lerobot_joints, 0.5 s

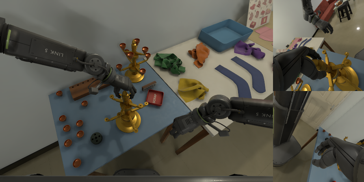R joints 78 71 -114 128 -81 42 116, 293 -181 182, 0 0 -100, -26 97 0, 20, tips 13 23 105, 20 56 105, 5 56 106, -8 34 55, -18 33 50. L joints 115 31 -138 113 -45 19 130, 429 49 268, 0 0 -100, -3 100 0, 36, tips 13 -15 105, 20 -64 105, 6 -63 106, -8 -34 55, -18 -33 50. Torso joints 870. Base. Head 0 54. Camera 127 -1 730, 58 0 -81, 0 -100 0
{"right_j1.pos": 78.1, "right_j2.pos": 71.1, "right_j3.pos": -114.3, "right_j4.pos": 128.0, "right_j5.pos": -80.7, "right_j6.pos": 41.8, "right_j7.pos": 116.0, "right_grip.pos": 25, "right_thumb_x.pos": 12.8, "right_thumb_y.pos": 23.2, "right_thumb_z.pos": 104.7, "right_index_x.pos": 20.0, "right_index_y.pos": 55.9, "right_index_z.pos": 105.4, "right_middle_x.pos": 4.8, "right_middle_y.pos": 56.0, "right_middle_z.pos": 105.5, "right_ring_x.pos": -8.1, "right_ring_y.pos": 34.0, "right_ring_z.pos": 55.0, "right_little_x.pos": -18.1, "right_little_y.pos": 32.8, "right_little_z.pos": 49.8, "left_j1.pos": 114.5, "left_j2.pos": 31.1, "left_j3.pos": -137.7, "left_j4.pos": 112.6, "left_j5.pos": -44.6, "left_j6.pos": 19.3, "left_j7.pos": 129.9, "left_grip.pos": 45, "left_thumb_x.pos": 13.2, "left_thumb_y.pos": -15.0, "left_thumb_z.pos": 104.7, "left_index_x.pos": 20.3, "left_index_y.pos": -63.7, "left_index_z.pos": 105.2, "left_middle_x.pos": 5.7, "left_middle_y.pos": -63.4, "left_middle_z.pos": 105.7, "left_ring_x.pos": -8.5, "left_ring_y.pos": -34.0, "left_ring_z.pos": 55.2, "left_little_x.pos": -18.1, "left_little_y.pos": -33.0, "left_little_z.pos": 49.9, "t1.pos": 870.3, "forward.pos": 0.0, "left.pos": 0.0, "turn_left.pos": 0.0, "pan.pos": 0.1, "tilt.pos": 54.4}

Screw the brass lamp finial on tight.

{"right_j1.pos": 78.1, "right_j2.pos": 71.1, "right_j3.pos": -114.3, "right_j4.pos": 128.1, "right_j5.pos": -80.7, "right_j6.pos": 41.8, "right_j7.pos": 116.1, "right_grip.pos": 26, "right_thumb_x.pos": 13.0, "right_thumb_y.pos": 23.3, "right_thumb_z.pos": 104.7, "right_index_x.pos": 20.0, "right_index_y.pos": 56.0, "right_index_z.pos": 105.4, "right_middle_x.pos": 4.8, "right_middle_y.pos": 56.1, "right_middle_z.pos": 105.5, "right_ring_x.pos": -8.1, "right_ring_y.pos": 33.9, "right_ring_z.pos": 54.8, "right_little_x.pos": -17.9, "right_little_y.pos": 32.9, "right_little_z.pos": 49.8, "left_j1.pos": 114.5, "left_j2.pos": 31.0, "left_j3.pos": -137.7, "left_j4.pos": 112.5, "left_j5.pos": -44.5, "left_j6.pos": 19.3, "left_j7.pos": 129.8, "left_grip.pos": 13, "left_thumb_x.pos": 13.0, "left_thumb_y.pos": -23.9, "left_thumb_z.pos": 103.2, "left_index_x.pos": 20.3, "left_index_y.pos": -53.8, "left_index_z.pos": 105.2, "left_middle_x.pos": 5.3, "left_middle_y.pos": -54.6, "left_middle_z.pos": 104.3, "left_ring_x.pos": -8.4, "left_ring_y.pos": -34.0, "left_ring_z.pos": 54.6, "left_little_x.pos": -17.9, "left_little_y.pos": -32.6, "left_little_z.pos": 49.3, "t1.pos": 870.3, "forward.pos": 0.2, "left.pos": 0.0, "turn_left.pos": 0.0, "pan.pos": 0.2, "tilt.pos": 54.4}
